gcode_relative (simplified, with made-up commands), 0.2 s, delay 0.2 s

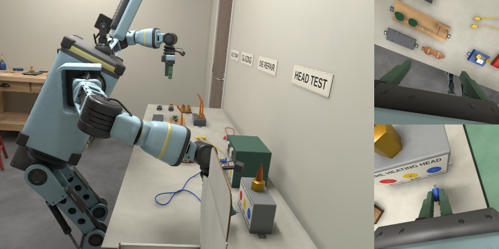R 505 -611 857, 48 -10 -87, -19 -98 1, 13. L 467 397 1133, 0 0 -100, 0 -100 0, 110. Base. Camera 144 -1391 1367, 24 93 -28, 97 -23 8

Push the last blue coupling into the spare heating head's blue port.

T1 G91 G1 X11.7 Y-4.8 Z0.7 A0.0 B0.0 C0.0 S0.4
